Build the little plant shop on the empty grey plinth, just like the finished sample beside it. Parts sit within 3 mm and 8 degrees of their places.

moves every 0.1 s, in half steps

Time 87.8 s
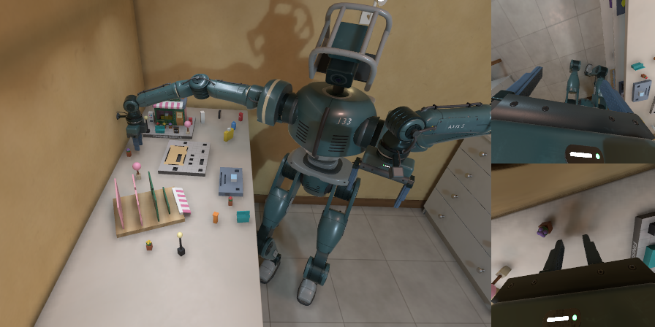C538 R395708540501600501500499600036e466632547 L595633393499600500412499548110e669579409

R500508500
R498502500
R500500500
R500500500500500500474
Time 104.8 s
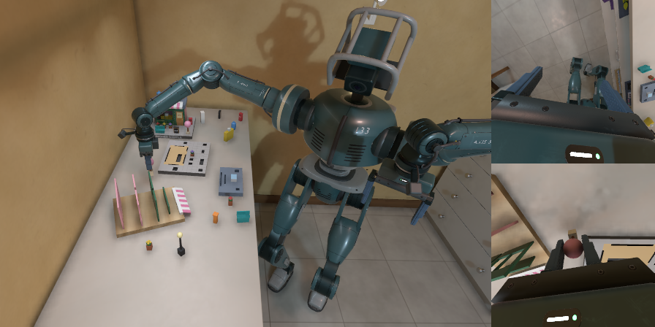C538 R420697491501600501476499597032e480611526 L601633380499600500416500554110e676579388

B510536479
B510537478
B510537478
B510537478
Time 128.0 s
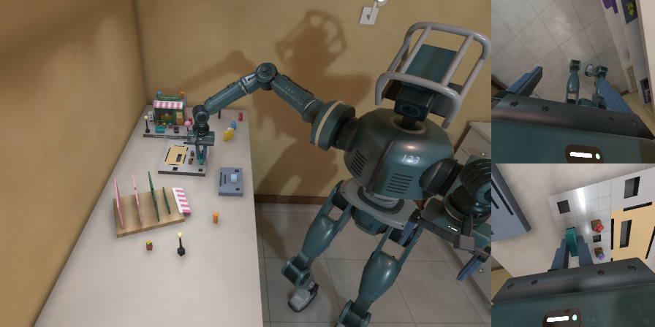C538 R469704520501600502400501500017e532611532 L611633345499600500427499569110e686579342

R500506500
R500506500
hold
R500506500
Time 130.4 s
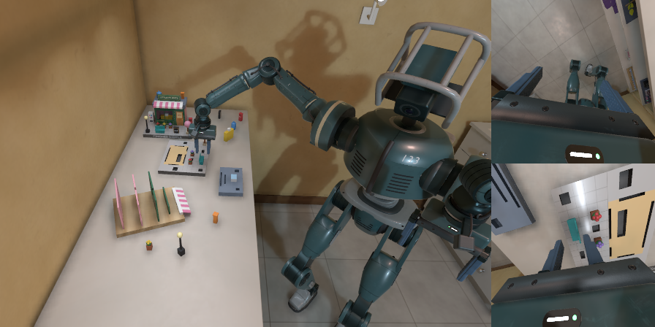C538 R471695524501600502400501504038e534605532 L611633345499600500427499568110e686579342

R531436571500520500500
R541452586500524500500
R545468595500528500500
R546478601500530500500
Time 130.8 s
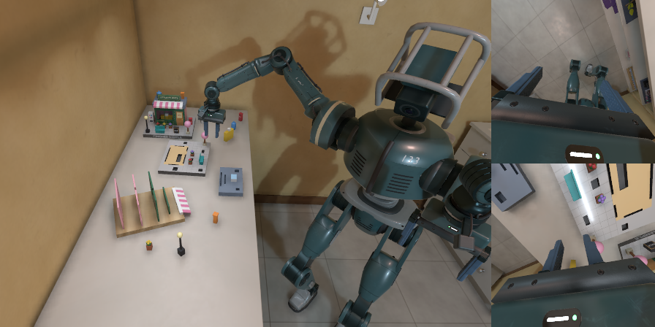C538 R479686540500600502402500520038e545596536 L611633345499600500427499569110e686579342

R546488601500530498500e532488514
R546494601500530498500e527494515
R546502601500530500500e525504516
R546512599500530500500e520514519
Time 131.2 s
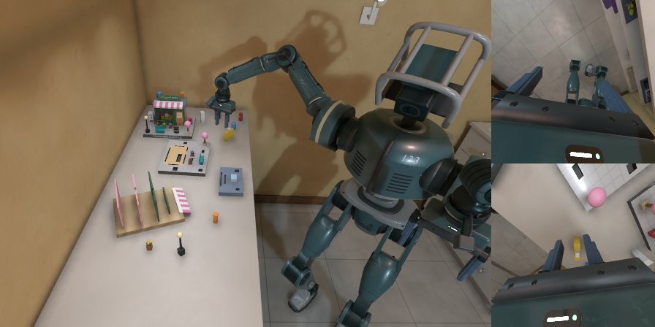C538 R490685564501600501410500544038e551595539 L611633345499600500427499568110e686579342

R539528587500526500500e510524517
R531540571502520500500
R520544546502512500500
R509538521e503532515
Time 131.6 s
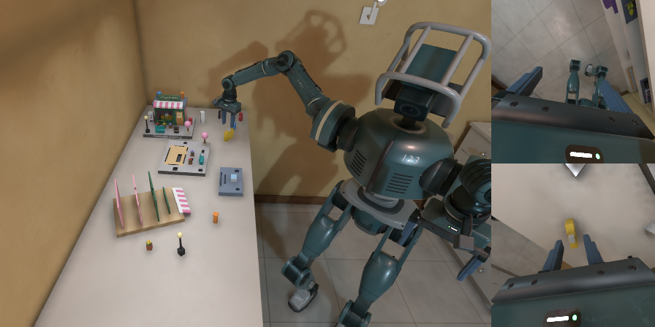C538 R496693577500600501417500555038e552601543 L611633345499600500427499568110e686579342

R503522505500502500500e504522511
R500508500e501508504
Re498500500
hold
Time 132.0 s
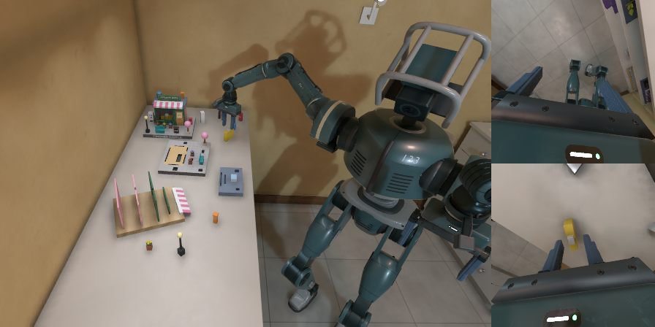C538 R497695578501600501417500556038e553604544 L611633345499600500427499569110e686579342

hold
R503522497500500498500
R505542495
R503546497
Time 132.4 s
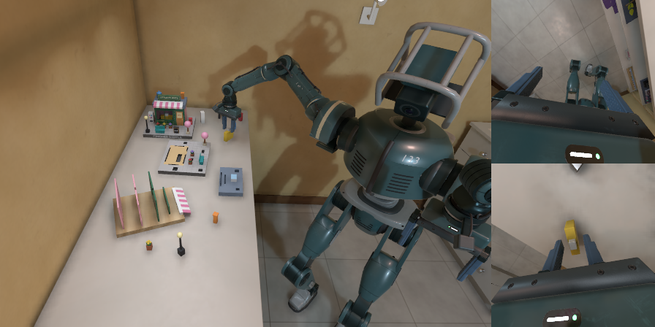C538 R497700577502600501417501556038e552606544 L610633345499600500427499569110e686579342

R502536500
R500524500
R498516500
R500508500
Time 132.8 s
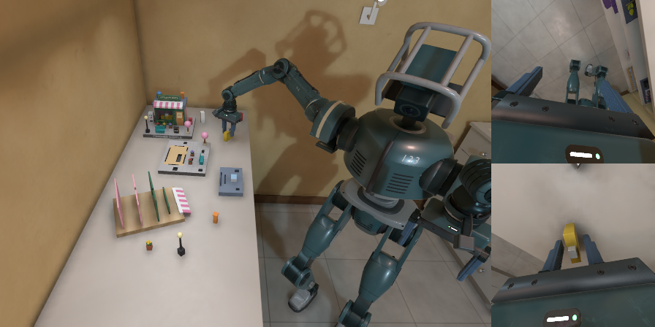C538 R497705577502600501417501556038e550609544 L611633345499600500427499569110e686579342

hold
hold
R500498500500500500472
hold
R500500500
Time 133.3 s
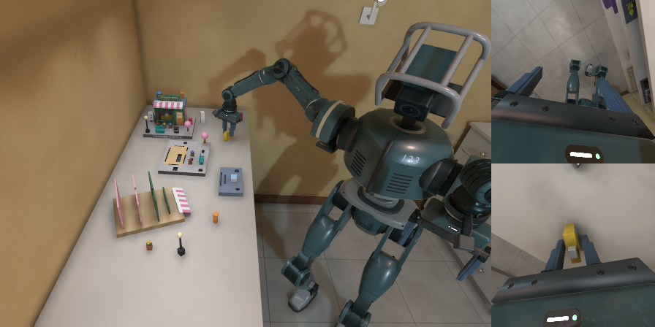C538 R497705577501600501417501556028e550609545 L611633345499600500427499568110e686579342

hold
hold
hold
hold
R500500500500500500493
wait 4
R500478500
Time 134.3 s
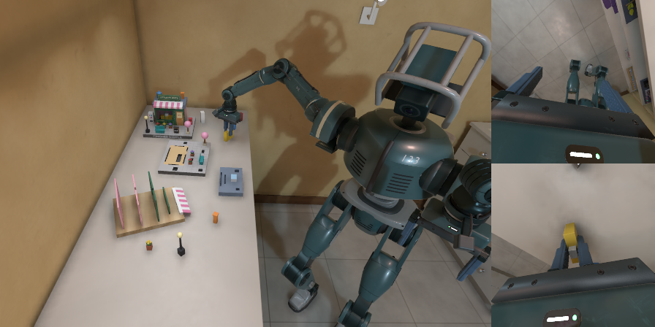C538 R497705577501600501417501556017e550609545 L611633345499600500427499569110e686579342

R500452500
R501428502
R502416500
R500416500
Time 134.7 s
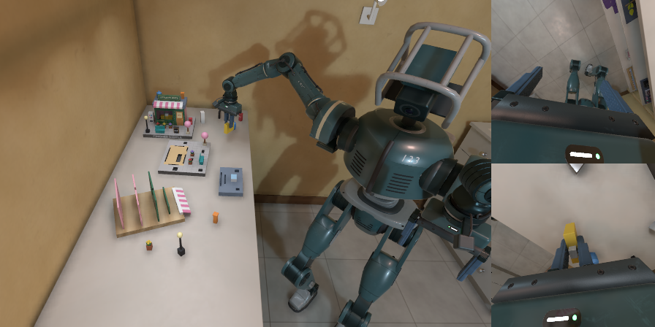C538 R497691577501600501417500556017e555602544 L611633345499600500427500568110e686579342

R500428500e514464491
R500446500e508474492
R500464500e505484495
R500482502
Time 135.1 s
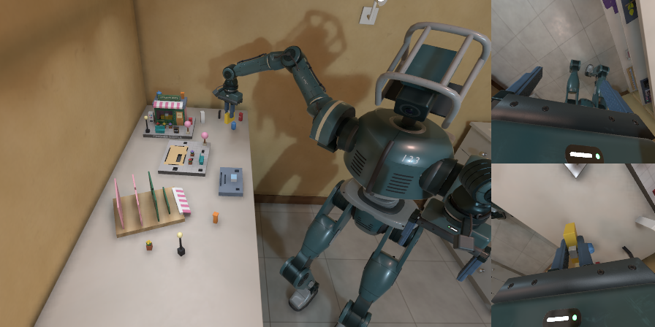C538 R497679577502600501417501556017e557596543 L611633345499600500427500569110e686579342

R500494500
hold
hold
hold
B507500500
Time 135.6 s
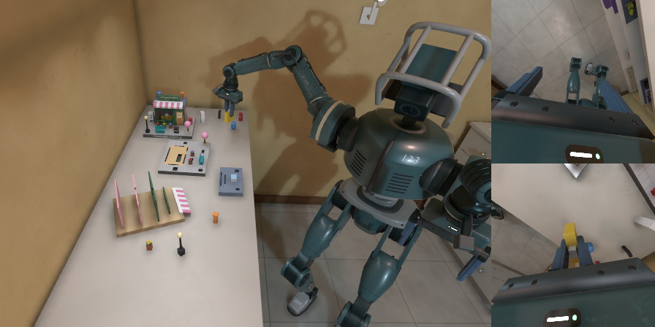C538 R497678577501600501417501556017e557596543 L611633345499600500427499568110e686579342

B518502500
B532504500
B543505501
B553505501
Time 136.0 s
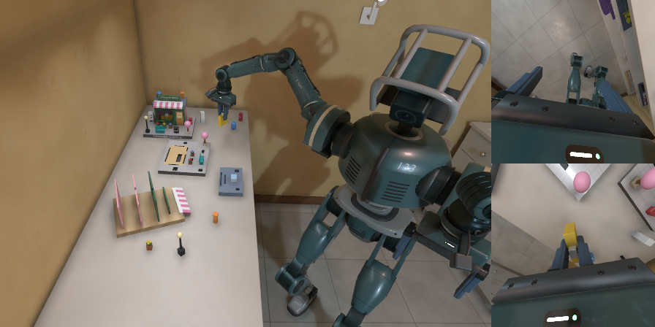C538 R488678565501600501417500556017e550596533 L602633334499600500427499568110e679579333

B559506501
B563507500
B563507501
B561507501
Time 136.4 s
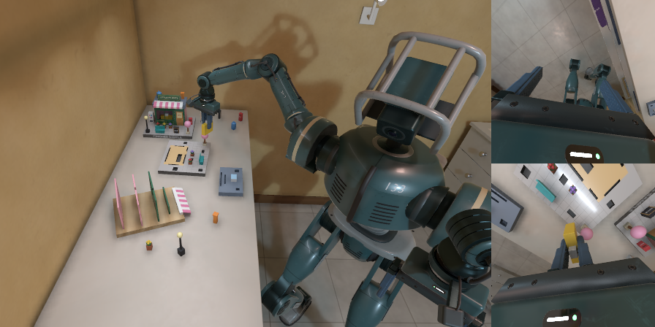C538 R471678543502600501417500555017e534596511 L585633312499600500427499568110e662579312

B556506501
B548505500
B538504500
B526503500
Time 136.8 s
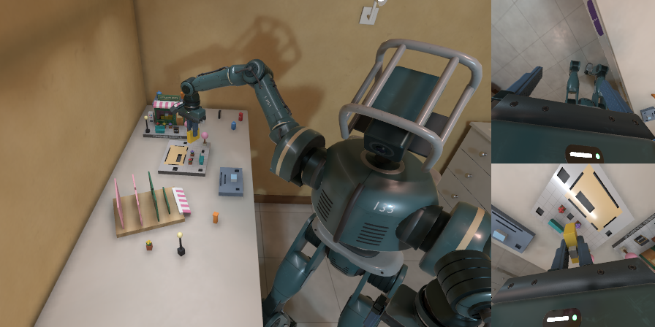C538 R459678527502600502417501555017e520596494 L573633296499600500427499568110e650579295

B514501500
hold
hold
hold
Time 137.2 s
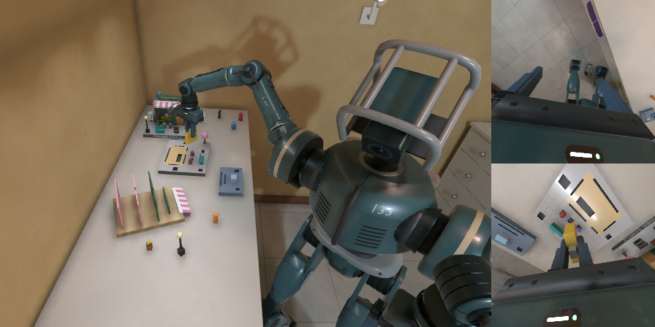C538 R458678526501600501417501555017e518596492 L572633295499600500427500568110e647579292

hold
hold
hold
R500498500500498500500
R494490499500492500500
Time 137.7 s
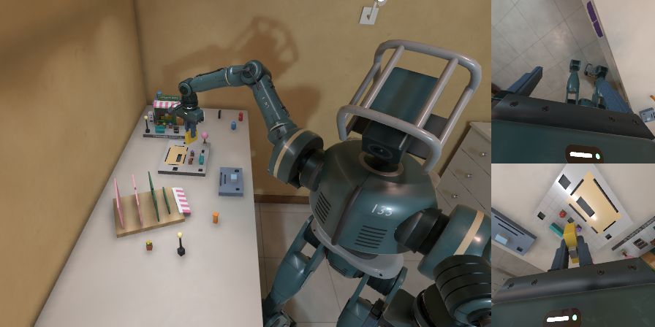C538 R458678526502600501416501555017e518596492 L572633295499600500427499568110e647579292

R486486499500484500500
R476496498500474500500
R470512495500466500500
R468524495500464500500
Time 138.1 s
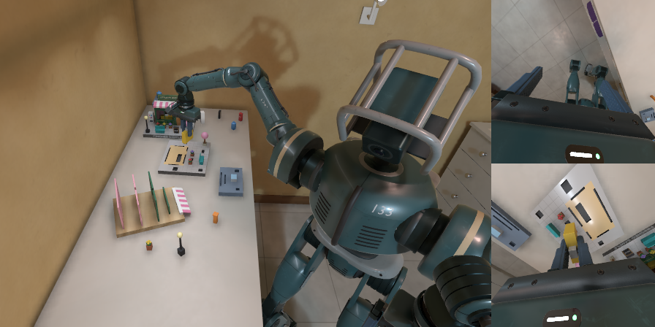C538 R454678525502600501408501539017e516599492 L572633295499600500427499568110e647579292

R468530497500464500500
R468536497500464502500
R470546497500464500500
R472560497500468500500
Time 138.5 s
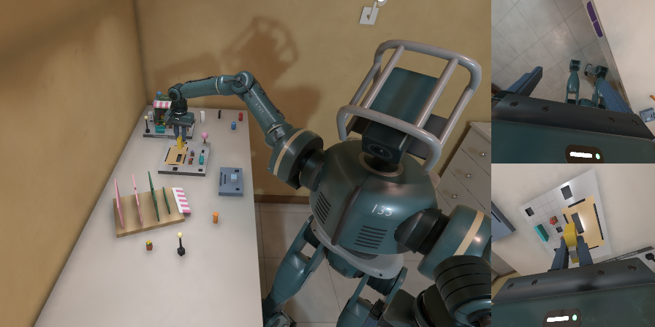C538 R447686525502600501401501513017e510607492 L572633295499600500427499568110e647579292

R478568497502474500500
R488558499502486500500
R494542499500494500500
R498522500
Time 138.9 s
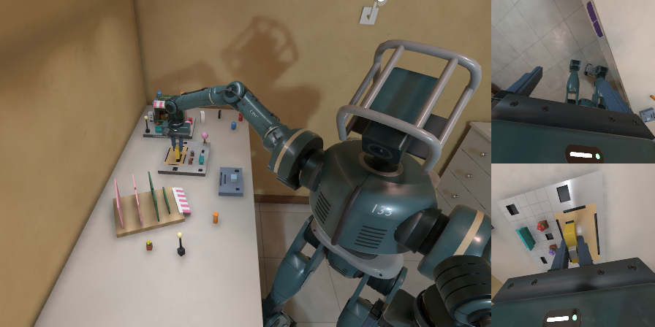C538 R444698524502600501400502500017e504615491 L572633295499600500427499568110e647579292

hold
hold
hold
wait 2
R504502501
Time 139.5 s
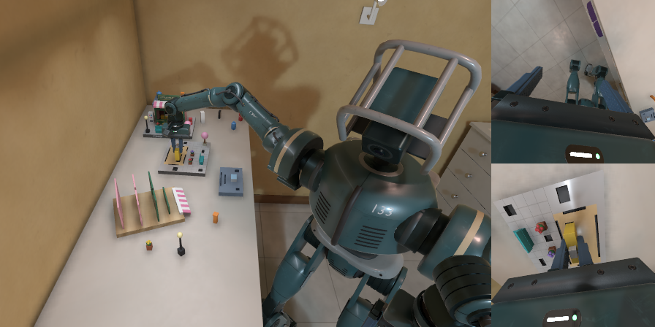C538 R444699524502600501400502500017e504616491 L572633295499600500427499568110e647579292

R505506503
R503506503
R500506500
R500506500
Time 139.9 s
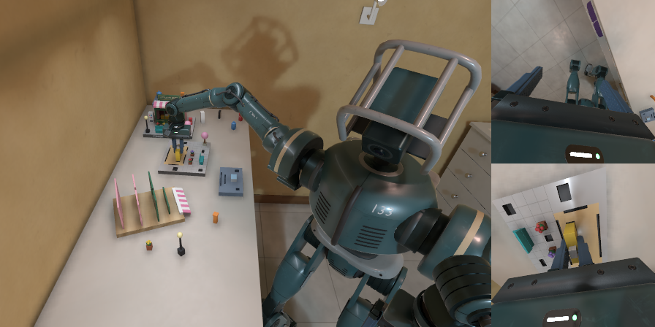C538 R444700525502600501400502500017e504616491 L572633295499600500427499568110e647579292

R500506500
R500506500
R500506498
R500510498
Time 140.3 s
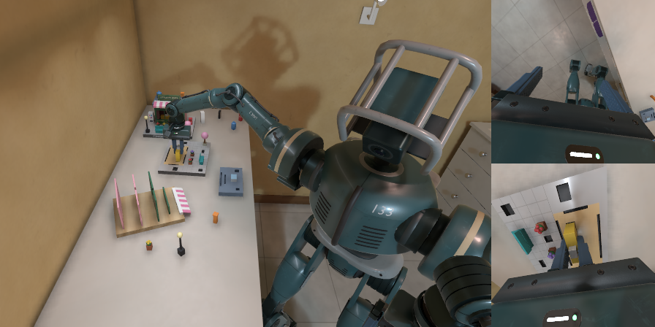C538 R444701525501600501400501500017e504616491 L572633295499600500427499568110e647579292

R500514500
R500518500
R500502502500500500500
R500502500
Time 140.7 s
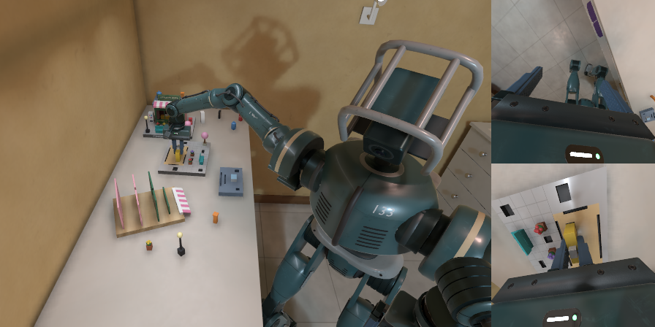C538 R444701525501600502400501501017e504616491 L572633294499600500427499568110e647579292

hold
hold
hold
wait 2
R500500498498500500500
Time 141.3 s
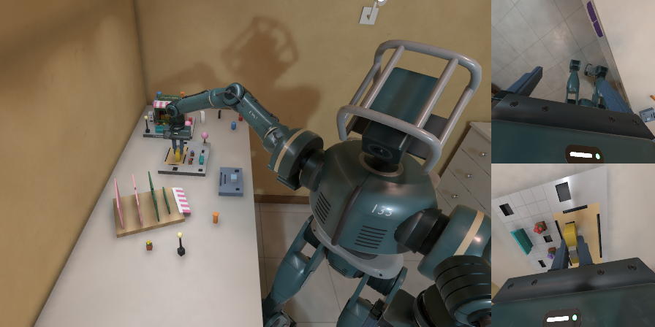C538 R444701525501600502400501501017e504616491 L572633295499600500427499568110e647579292

hold
R500500500
hold
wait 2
R500502498
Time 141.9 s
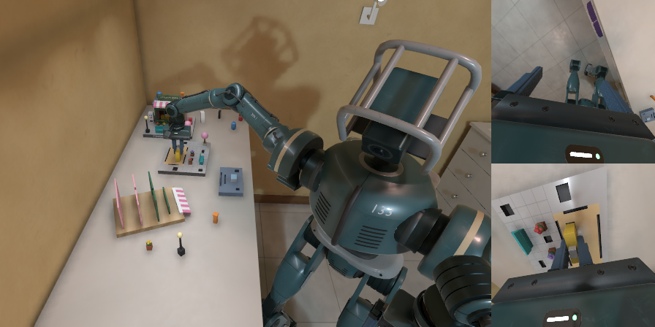C538 R444701525501600501400501501017e504616491 L572633295499600500427499568110e647579292

R502502500
hold
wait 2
R500504502
hold
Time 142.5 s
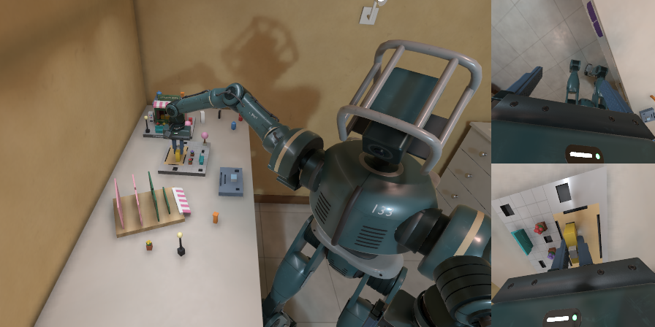C538 R444701525501600501400501501017e504616491 L572633295499600500427499568110e647579292

R500508500
R500510500
R500514500
R500518500
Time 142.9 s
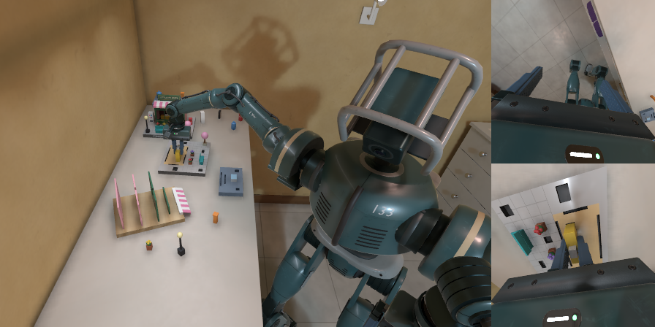C538 R444701524501600502400501501017e504617491 L572633294499600500427499568110e647579292

R500522502
R500502502
hold
hold
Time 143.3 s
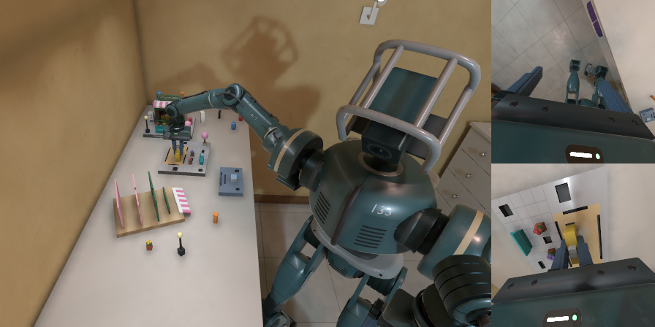C538 R444702525501600501400501501017e504617491 L572633295499600500427500568110e647579292

hold
hold
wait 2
R501502502
R501506502
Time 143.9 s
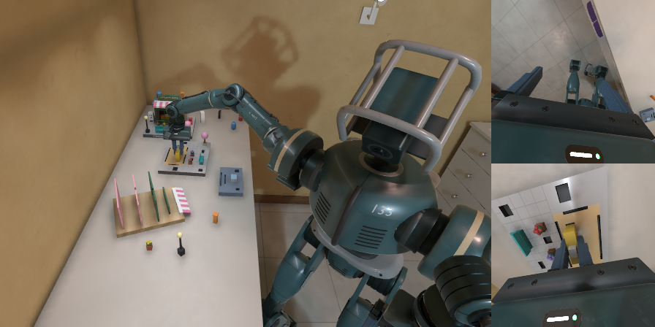C538 R444702525501600501400501501017e504617491 L572633295499600500427499568110e647579292

R500508500
R500512500
R500516500
R500502502500500500500
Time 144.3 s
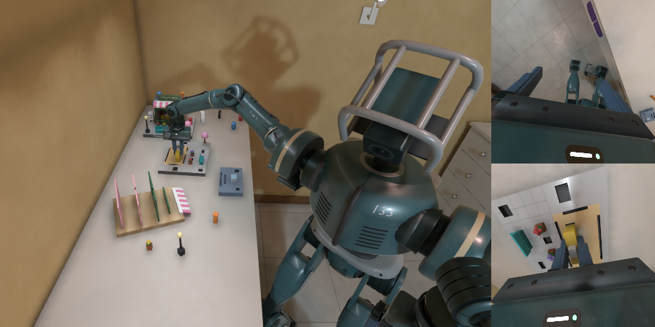C538 R444702524501600502400501501017e504617491 L573633294499600500427499568110e647579292

hold
R500502500498500500500
hold
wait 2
R500500500
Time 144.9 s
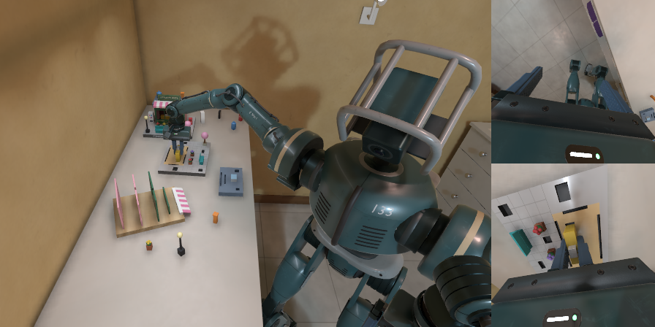C538 R444702525501600502400501501017e504617491 L572633295499600500427499568110e647579292

R500488500
R500474500
R502470500
R502474500
